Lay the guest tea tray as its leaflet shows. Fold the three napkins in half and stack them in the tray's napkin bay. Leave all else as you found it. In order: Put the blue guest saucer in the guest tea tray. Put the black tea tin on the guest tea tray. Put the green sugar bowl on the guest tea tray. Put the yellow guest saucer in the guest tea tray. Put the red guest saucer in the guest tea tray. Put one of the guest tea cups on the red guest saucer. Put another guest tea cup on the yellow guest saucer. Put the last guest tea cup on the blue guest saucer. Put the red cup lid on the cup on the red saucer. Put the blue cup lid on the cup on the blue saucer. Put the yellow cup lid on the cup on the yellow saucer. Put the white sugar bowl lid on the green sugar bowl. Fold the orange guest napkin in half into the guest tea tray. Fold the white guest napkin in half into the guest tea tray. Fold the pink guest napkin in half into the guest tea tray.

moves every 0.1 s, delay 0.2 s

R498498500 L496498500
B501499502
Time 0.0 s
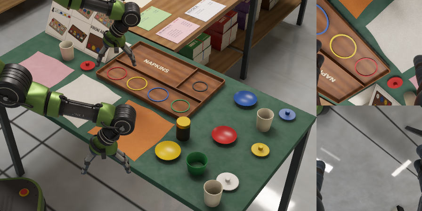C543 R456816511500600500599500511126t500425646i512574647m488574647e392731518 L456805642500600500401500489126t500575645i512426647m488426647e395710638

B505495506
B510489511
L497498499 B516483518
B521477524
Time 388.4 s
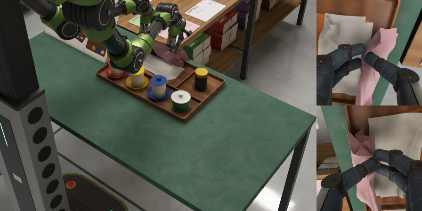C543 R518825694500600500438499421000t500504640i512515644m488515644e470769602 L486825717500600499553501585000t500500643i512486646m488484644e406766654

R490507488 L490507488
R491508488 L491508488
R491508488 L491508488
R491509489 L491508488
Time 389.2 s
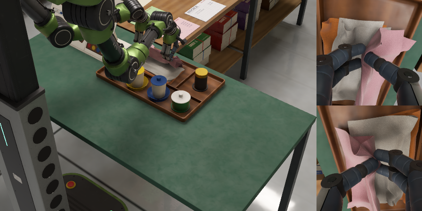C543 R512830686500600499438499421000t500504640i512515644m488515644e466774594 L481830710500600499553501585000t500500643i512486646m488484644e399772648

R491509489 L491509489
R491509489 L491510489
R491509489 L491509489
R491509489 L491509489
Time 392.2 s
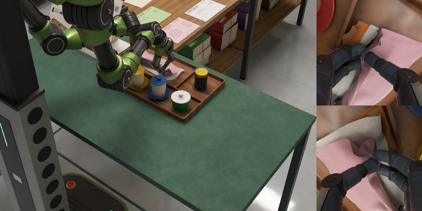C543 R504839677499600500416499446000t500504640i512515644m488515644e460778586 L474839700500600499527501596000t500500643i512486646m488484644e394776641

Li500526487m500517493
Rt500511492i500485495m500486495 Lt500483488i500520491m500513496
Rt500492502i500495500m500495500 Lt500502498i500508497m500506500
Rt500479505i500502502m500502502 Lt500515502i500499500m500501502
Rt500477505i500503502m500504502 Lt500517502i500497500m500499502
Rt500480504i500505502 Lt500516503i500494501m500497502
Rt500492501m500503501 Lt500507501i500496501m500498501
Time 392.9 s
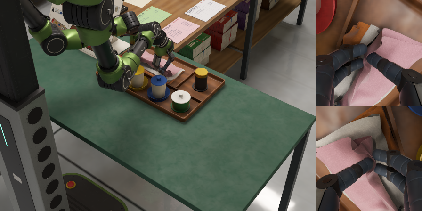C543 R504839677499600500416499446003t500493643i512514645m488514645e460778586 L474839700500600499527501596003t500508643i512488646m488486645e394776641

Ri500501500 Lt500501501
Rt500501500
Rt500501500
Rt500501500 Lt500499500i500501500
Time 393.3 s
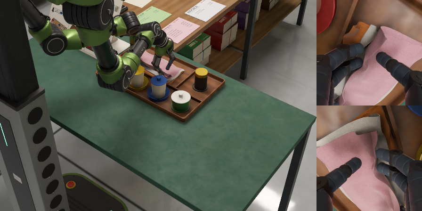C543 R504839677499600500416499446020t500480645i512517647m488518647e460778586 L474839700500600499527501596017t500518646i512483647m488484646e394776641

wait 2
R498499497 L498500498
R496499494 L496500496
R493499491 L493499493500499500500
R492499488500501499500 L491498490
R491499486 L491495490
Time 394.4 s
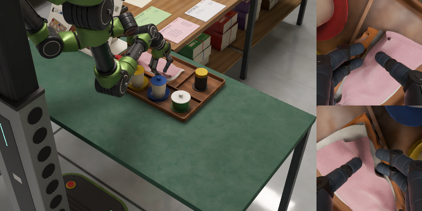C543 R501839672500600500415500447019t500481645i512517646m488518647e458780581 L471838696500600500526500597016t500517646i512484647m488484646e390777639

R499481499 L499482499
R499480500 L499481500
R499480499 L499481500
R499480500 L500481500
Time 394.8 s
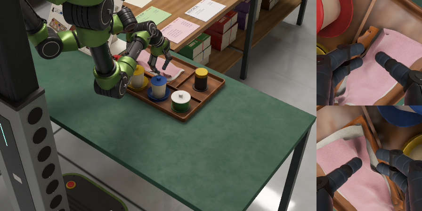C543 R501834671500600500415500447019t500481645i512517646m488518647e457780580 L470832696500600499526501597016t500517646i512484647m488484646e389778638

R499480499 L500482499
R500480500 L500482499
R500480500 L499482499
R500480500 L499481499
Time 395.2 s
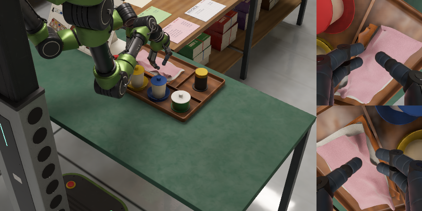C543 R500827671500600500415500447019t500481645i512517646m488518647e457780580 L470826696500600499526501597016t500517646i512484647m488484646e390778639

R499480500 L499482499
R499480499 L499481499
R499480499 L499482499
R500481499 L500481500
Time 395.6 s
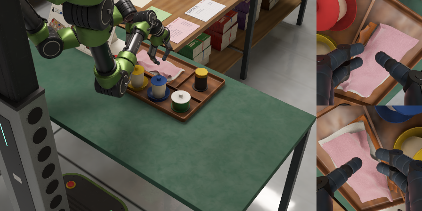C543 R501821671500600500415500447019t500481645i512517646m488518647e457780581 L470820696500600500526500597016t500517646i512484647m488484646e390777639

R500481500 L500482500
R500482500 L500483500
R499484500 L499485499
R499487499 L499489499
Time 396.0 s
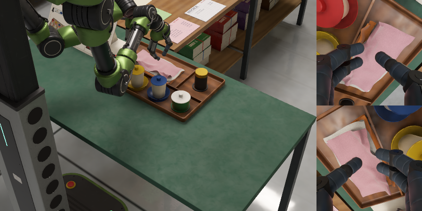C543 R501815671500600500415500447019t500481645i512517646m488518647e458779582 L470815696500600500526500597016t500517646i512484647m488484646e391777639

R499491499 L499492499
L499495499
hold
hold
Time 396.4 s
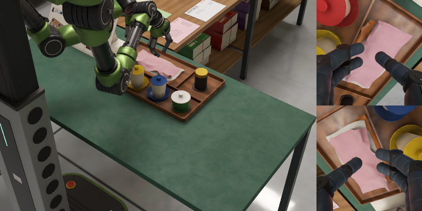C543 R501811671500600500416500446019t500481645i512517646m488518647e458779583 L470811696500600499526501597016t500517646i512484647m488484646e392777640

hold
R496498495t500499500i500502500m500501500 L494498496t500501500i500498500m500499500
R493496489t500497500i500504500m500504500 L488497491t500504500i500496500m500496500
R488494480 L480495485
R484493473t500496500i500504500m500504500 L473493481i500497500
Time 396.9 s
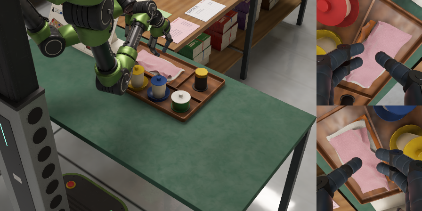C543 R501811671500600499416500447019t500481645i512517646m488518647e458779583 L470811696500600499526501597016t500517646i512484647m488484646e392777640

R481492468t500496500i500504500m500504500 L468492477t500505500i500495500m500495500
R479492466t500496500i500504500m500504500 L465491475t500503500i500496500m500497500
R478491465t500495500i500505500m500505500 L463491473t500506500i500493500m500494500
R478492464 L462491473t500503500i500497500m500497500
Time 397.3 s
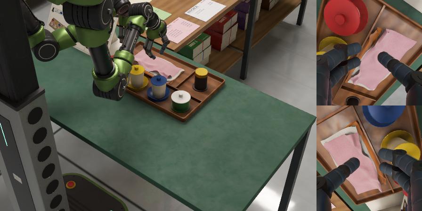C543 R496809663500600500416500446028t500477645i512522647m488522647e455781576 L463809690500600500526500597024t500522646i512480647m488480646e385780636

R478492463t500494500i500506500m500506500 L461492474t500507500i500493500m500493500
R479493462t500496500i500504500m500504500 L461493475t500503500i500497500m500497500
R479494462t500493500i500507500m500507500 L461495475t500508500i500492500m500492500
R480496462t500497500i500504500m500503500 L460496476t500503500i500497500m500497500
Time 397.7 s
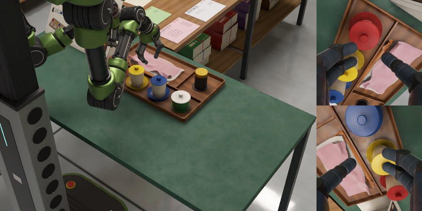C543 R489806652500600500416500446038t500472646i512527647m488527647e451783566 L451806682500600500526500597035t500527646i512474647m488475647e374782629

R481498462t500493500i500508500m500508500 L459498477t500509500i500491500m500491500
R482499461t500497500i500504500m500504500 L458499478t500503500i500497500m500497500
R482500461t500491500i500509500m500509500 L458500479t500510500i500490500m500490500
R482500461t500496500i500503500m500503500 L458501479t500503500i500497500m500497500
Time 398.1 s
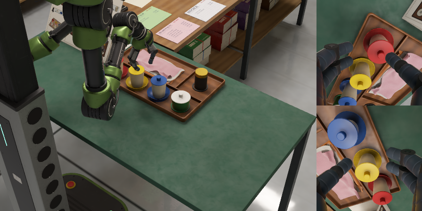C543 R483805639500600500416500447049t500466646i512533647m488533647e448783553 L438805674500600500526500597048t500533646i512468647m488468647e361783623

R482501461t500491500i500509500m500509500 L458501480t500510500i500490500m500490500
R482501460t500497500i500503500m500503500 L458501480t500503500i500497500m500496500
R482501460t500491500i500510500m500510500 L458501480t500510500i500490500m500489500
R482501461t500497500i500504500m500504500 L459501480500501500500t500503500i500496500m500496500
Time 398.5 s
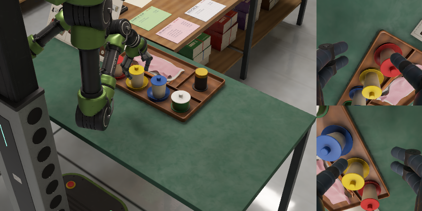C543 R477805626500600500415500447063t500459646i512540647m488539647e445782539 L424805667500600500526500597062t500540646i512461647m488461647e347782617

R484501464t500491500i500509500m500509500 L462500481t500509500i500491500m500491500
R486501469t500496500i500503500m500504500 L467500483t500504500i500495500m500496500
R489500476t500493500i500506500m500506500 L474500487t500506500i500493500m500494500
R492500483t500496500 L482501491t500504499
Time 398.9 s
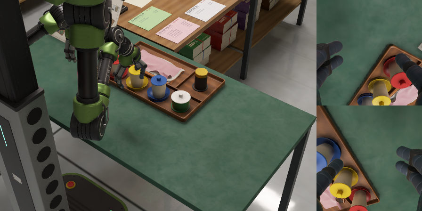C543 R472805614500600500416500447077t500452646i512547647m488547647e443778524 L411805660500600500527500596077t500548646i512454647m488453647e332778610

R496500490 L489501496
hold
hold
hold
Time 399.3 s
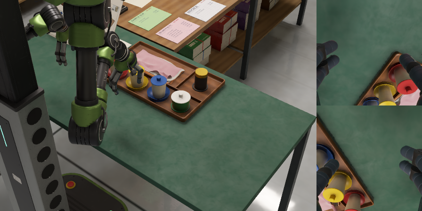C543 R469805607500600500416500447089t500446646i512552647m488552647e444774516 L404806657500600500527500596089t500554646i512447647m488448647e323774606

hold
hold
hold
R500501500 L501500500
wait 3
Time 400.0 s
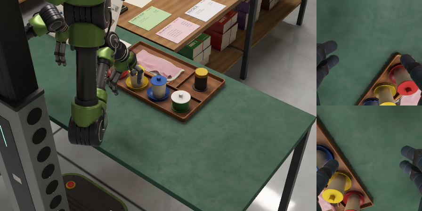C543 R469805607500600500416500446089t500446646i512553647m488552647e444774516 L403806657500600500527500596090t500554645i512447647m488448647e323774606

hold
hold
hold
hold
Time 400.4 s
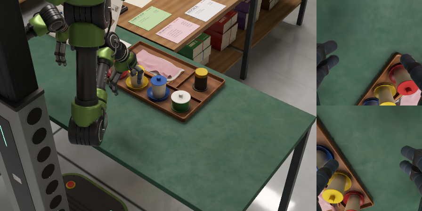C543 R469806607500600500416500447089t500446646i512553647m488552647e444774516 L403806657500600500527500596090t500554645i512447647m488448647e323774606

hold
hold
hold
hold
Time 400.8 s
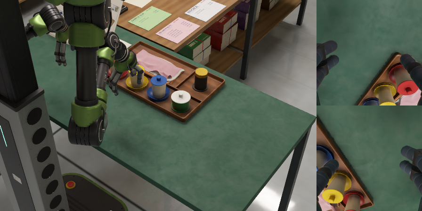C543 R469806607500600500416500447089t500446646i512553647m488552647e444774516 L403806657500600500527500596090t500554645i512447647m488448647e323774606

done
